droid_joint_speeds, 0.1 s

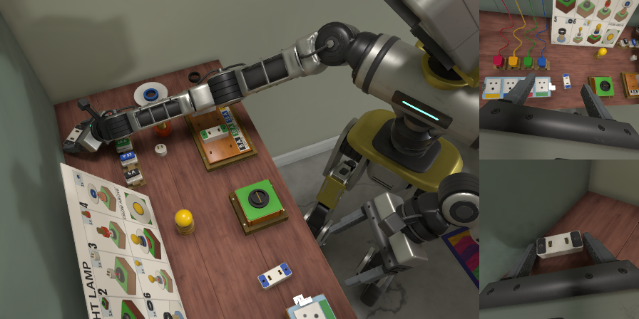R joints 36 45 -3 36 -9 -43 -120, 478 -757 18, 28 -77 -57, -94 -34 0, 84. L joints 86 38 -64 124 -107 80 42, 431 34 294, 49 -44 -75, -67 -74 0, 83. Torso joints 450. Base. Camera 740 50 966, -43 -34 -83, -62 78 0

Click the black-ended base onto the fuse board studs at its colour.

[0.05, -0.01, -0.02, -0.08, -0.02, 0.04, 0.00, 0.60, 0.00, 0.00, 0.00, 0.00, 0.00, 0.00, 0.00, 0.24, 0.000, 0.000, 0.000, 0.00]
